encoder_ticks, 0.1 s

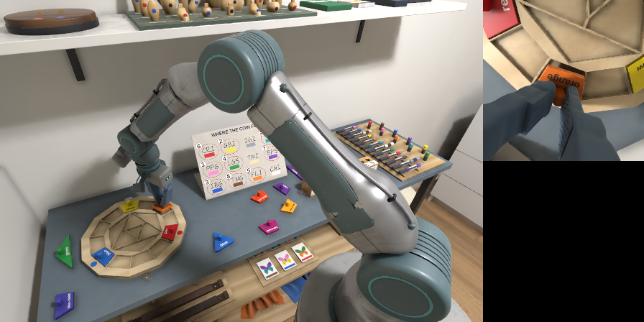R joints -9 45 87 -8 47 92, 658 73 865, 5 -10 -99, 98 22 3, 11. Torso joints 145. Base. Camera 68 364 1467, 53 -61 -59, -75 -66 1
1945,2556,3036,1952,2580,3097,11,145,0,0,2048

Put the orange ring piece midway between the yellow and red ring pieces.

1944,2562,3031,1951,2583,3127,9,145,0,0,2048
